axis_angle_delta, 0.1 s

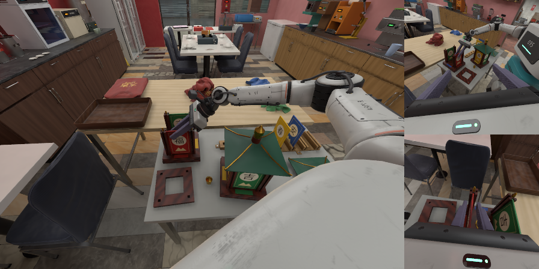R 573 -169 177, 35 66 -67, 88 -47 0, 28. L 415 236 436, 5 -90 -44, -94 -20 29, 128. Base. Head -32 45. Camera 139 -43 608, 60 -37 -71, -53 -85 0

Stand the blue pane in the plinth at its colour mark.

right position: -0.7 -1.3 1.4; rotation: -0.80 0.60 0.10 0.1
left position: 0.0 0.0 0.0
base: 0.0 0.0 0.0
head: 0.2 0.0
